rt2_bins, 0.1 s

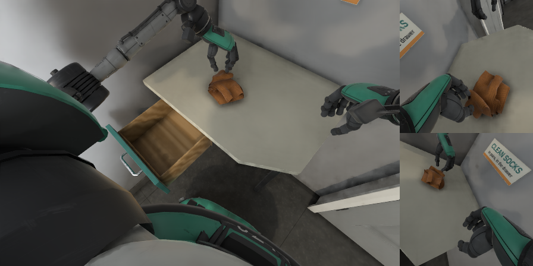R 451 -99 899, 1 1 -100, 86 51 1, 33, tips 15 23 124, 21 71 125, 4 71 125, -13 72 122, -28 73 110. L 555 235 849, -1 -1 -100, -47 88 0, 22, tips 15 -28 124, 21 -65 125, 4 -66 125, -13 -66 121, -27 -68 109. Base. Camera 121 37 1262, 39 29 -87, 50 -87 -7

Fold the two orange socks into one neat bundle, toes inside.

0 128 128 128 128 128 128 167 128 128 128 128 128 128 128 128 128 128 128 128 128 128 128 129 128 127 128 128 143 186 128 129 128 128 128 128 128 128 128 128 128 128 128 128 128 128 128 128
